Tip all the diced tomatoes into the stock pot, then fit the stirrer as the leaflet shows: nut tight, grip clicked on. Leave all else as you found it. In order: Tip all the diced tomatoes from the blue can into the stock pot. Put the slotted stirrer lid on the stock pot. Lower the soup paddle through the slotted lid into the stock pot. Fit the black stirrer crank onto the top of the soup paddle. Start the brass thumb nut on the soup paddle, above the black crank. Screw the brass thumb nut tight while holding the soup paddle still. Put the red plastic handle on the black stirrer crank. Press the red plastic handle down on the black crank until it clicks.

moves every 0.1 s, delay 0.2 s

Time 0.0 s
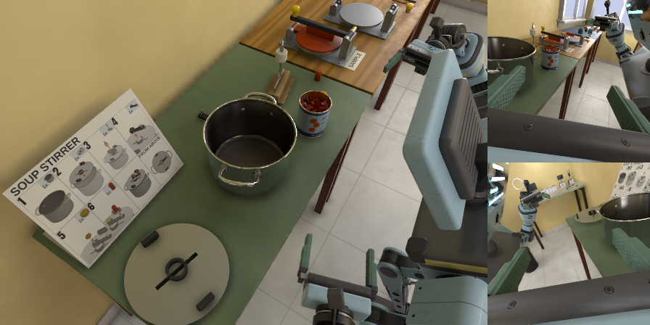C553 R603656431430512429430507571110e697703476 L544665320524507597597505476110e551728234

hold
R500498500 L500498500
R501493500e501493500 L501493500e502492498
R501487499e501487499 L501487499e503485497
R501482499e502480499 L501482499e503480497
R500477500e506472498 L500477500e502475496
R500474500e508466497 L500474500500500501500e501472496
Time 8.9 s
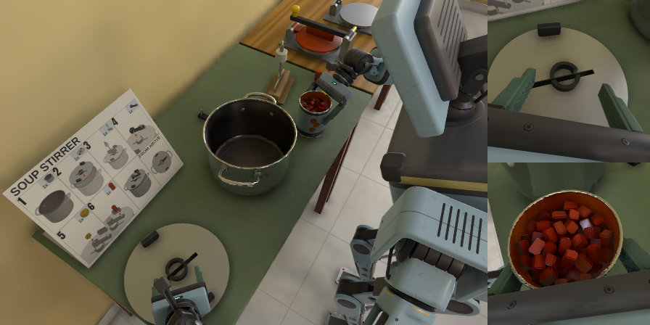C553 R551710452435557450439500579101e660703490 L457708320476560576595500530085e540696252

hold
R500500500500500500492
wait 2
R500496500
R500492500
R500483500
R500474500
R499464500
R499458500
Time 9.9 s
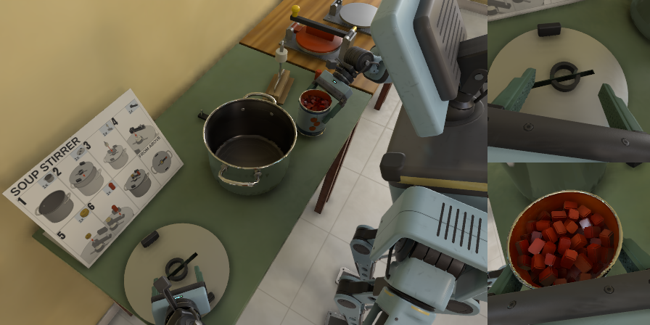C553 R551706452435558450439500579101e658701492 L457708320476560576595500530085e540696252

R498455499
R496454497
R494453496
R492453495
R489454494
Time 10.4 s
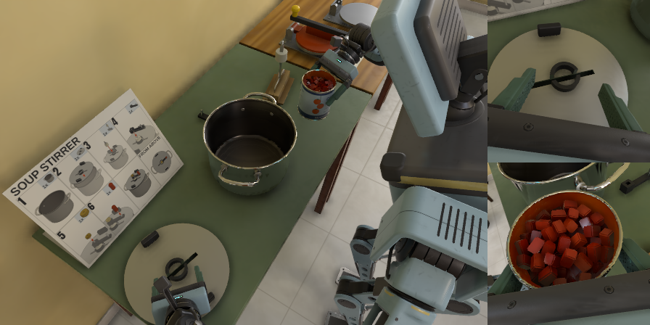C553 R550684451436558450439500579101e646692499 L457708320475560576595500530085e540696252

R486456491499500501500
R480460488
R475465484
R471473481
R468480479
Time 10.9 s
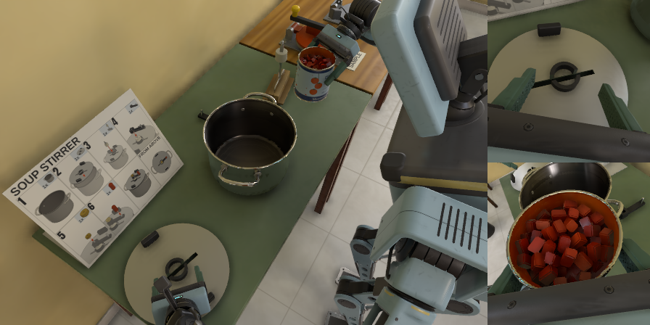C553 R542662446436558450439500579101e622683502 L457708320475560576595500530085e540696252

R465488478
R463495477
R462501476
R463504476
R463506477
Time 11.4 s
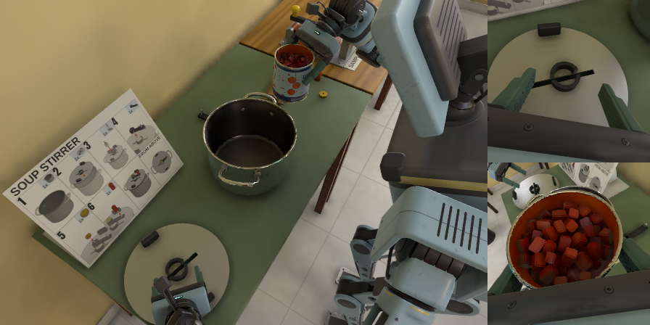C553 R523656434436558450439500579101e599679494 L457708320476560576595500530085e540696252

R464508477 L501500499
R467509479
R472507482
R480504488
R488502493
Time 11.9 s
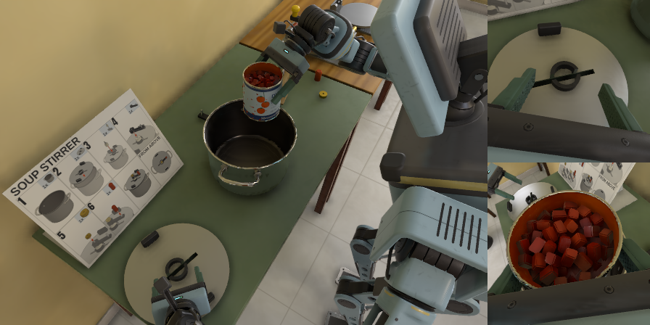C553 R504661421436558450439500579101e585680484 L457708319476560576595500530085e541696252

R495500497
hold
hold
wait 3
R502497500499500501500
hold
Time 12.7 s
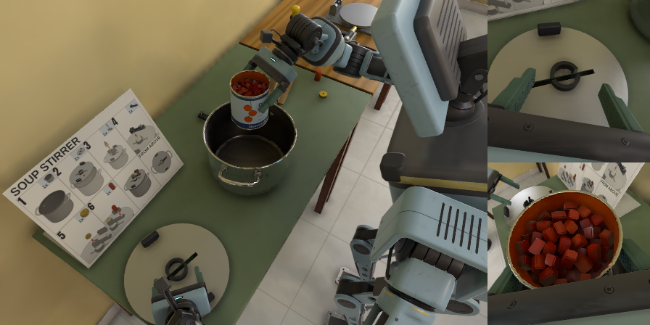C553 R499663418435558450439500579101e583680482 L457708319476560576595500530085e541696252

hold
hold
R500497502502501501500
R500496504505501501500
R500495506509500501500
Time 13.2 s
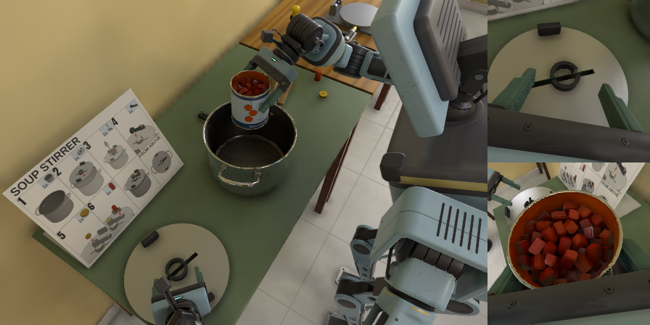C553 R499662418435558451439499579101e583680482 L457709319476560576595500530085e541696252

R500494507512499501500
R500493508514500502500
R501493508514500502500
R501494508514500502500
R500494508514500502500
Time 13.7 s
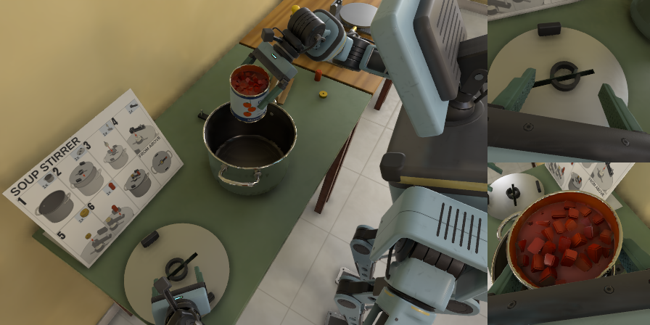C553 R498660422433566465439480577101e581672483 L457708319476560576595500530085e541696252

R500495508515500501500
R500496507515500501500
R501496506514500502500
R501497506514500502500
R501497506515500502500
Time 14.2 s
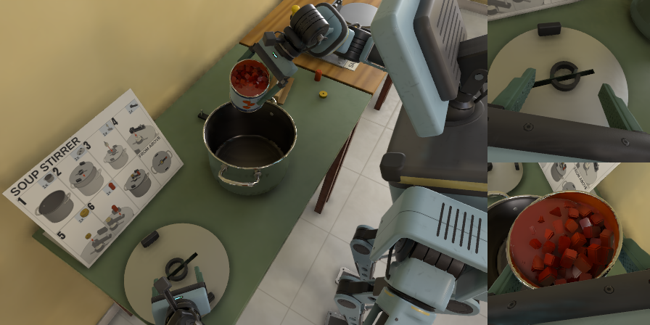C553 R498659426432571484440458568101e579664483 L457709319476560576595500530085e541696252

R500498505515500502500
R500498504515500502500
R501499503515500501500
R501500503515500501500
R501501503514500502500
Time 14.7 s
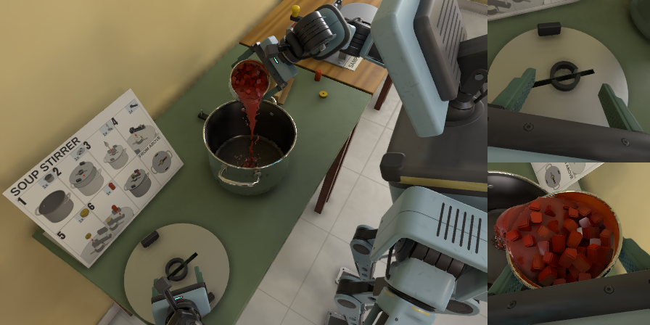C553 R498659429430571504441439553101e577657482 L457708319476560576595500530085e541696252

R501501503515500502500
R500501502515500502500
R500502501515500501500
R501504500515500501500 L500500500
R501503500515500502500
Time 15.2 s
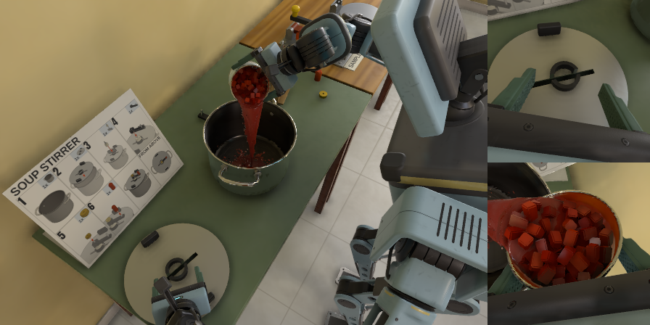C553 R497661431428565523443425534101e576653480 L457708319476560576595500530085e541696252

R501503500514500502500
R501501500515500502500e498484496
R501499499515500501500e499474495 Le500502503
R501496498515500501500e498471492
R501495498515500501500e498472491
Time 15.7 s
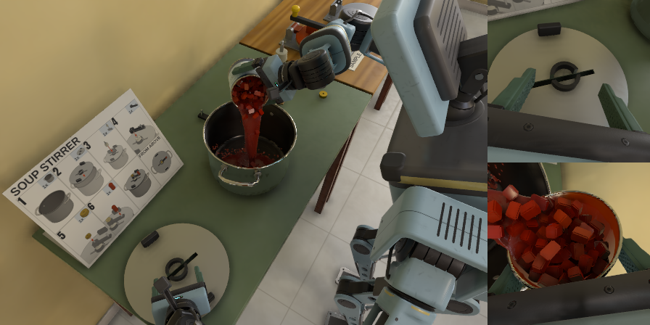C553 R498663431426554539446417512101e574646477 L457708320476560576595500530085e541696252

R501495498515500502500e498472489
R501493497515500502500e498473486 Le500500500
R501493495515500501500e497472483
R501494493515500501500e496475481
R501493493515500502500e497474479
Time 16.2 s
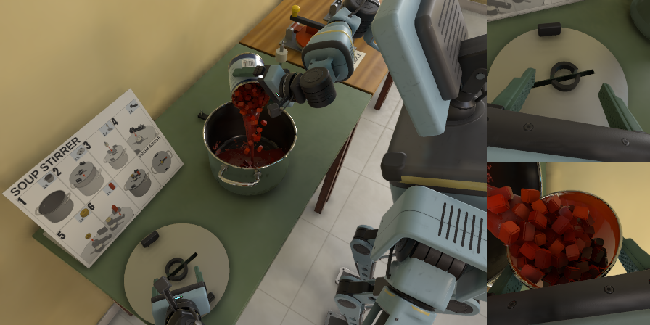C553 R498661429425539553448415489101e573631470 L457709319476560576595500530085e541697253

R501494493514500502500e498473477
R501495492514500501500e498475475
R501494492515500501500e498477473
R501495492515500501500e498480473
R501495492515500502500e497485473
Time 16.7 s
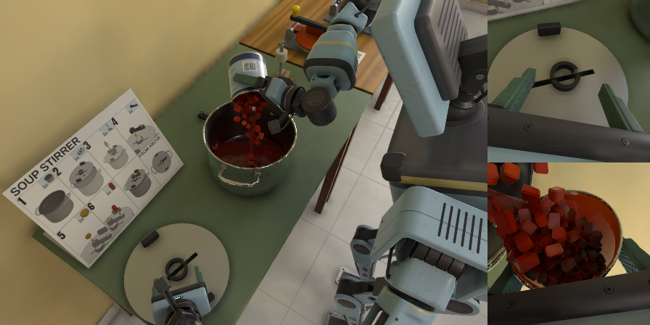C553 R498658426424521561450420466101e571618457 L457709319476560576595500530085e541697253

R501497491515500502500e497487472
R501498491515500501500e498487471
R501496491514500501500e498490473
R501497492513500501500
R501499494510500501500
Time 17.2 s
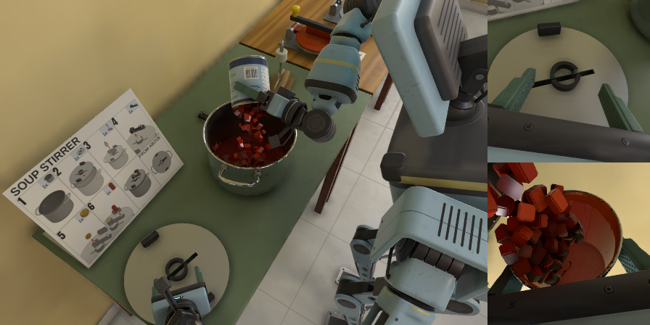C553 R499656421423502564453431445100e570611442 L457708319475560576595500530085e541697253

R501500496507501501500
hold
hold
hold
hold
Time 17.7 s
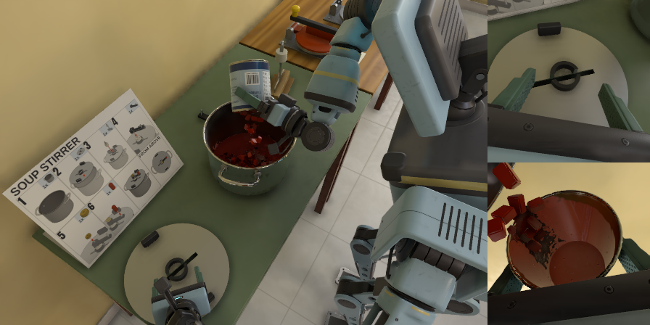C553 R499656419424493564453437438100e569611437 L457709319476560576595500530085e541697253

hold
hold
R500501500
hold
hold
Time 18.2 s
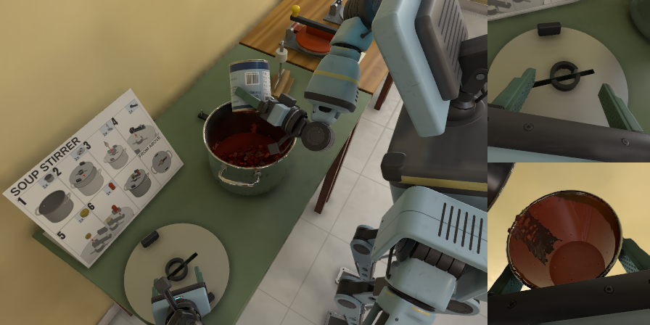C553 R499657419424494564453437438100e569611437 L457708319475560576595500530085e541697253

hold
R500499500
hold
hold
hold
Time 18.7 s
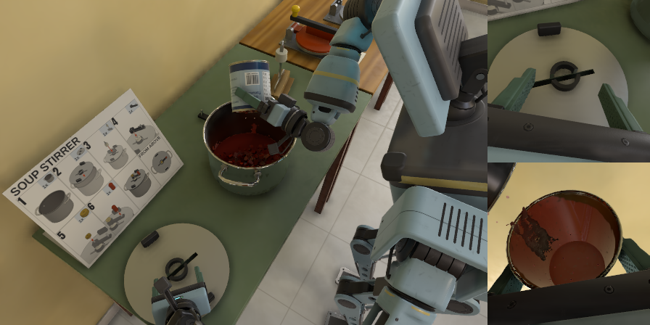C553 R499657419424494564453437438100e569611437 L457708319475560576595500530085e541697253

hold
hold
hold
hold
hold
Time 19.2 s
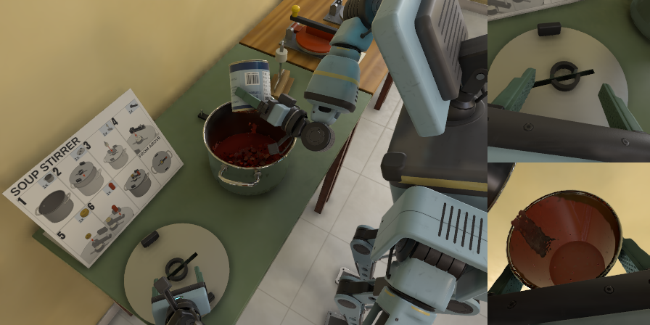C553 R499656419424494564453437438100e569611437 L457708319475560576595500530085e541697253

hold
hold
hold
hold
hold
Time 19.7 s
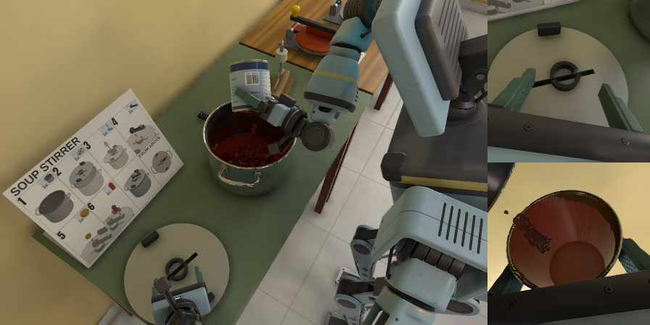C553 R499656419424494564453437438100e569611437 L457708319475560576595500530085e541697253

hold
hold
hold
hold
hold
